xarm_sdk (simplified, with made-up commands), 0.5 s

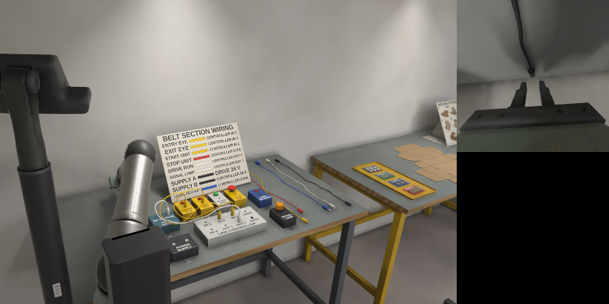R 820 -200 43, 78 -4 -63, 5 100 0, 26. Base. Camera -748 166 882, 79 -47 -39, -50 -87 3
arm.set_servo_cartesian([819.5, -199.9, 43.4, -179.9, 50.9, 177.4])
arm.set_gripper_position(199)
base.move(0.0, 0.0, 0.0)

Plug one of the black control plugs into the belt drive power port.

arm.set_servo_cartesian([821.6, -200.4, 17.4, -179.9, 52.0, 180.3])
base.move(0.0, -0.1, 0.0)
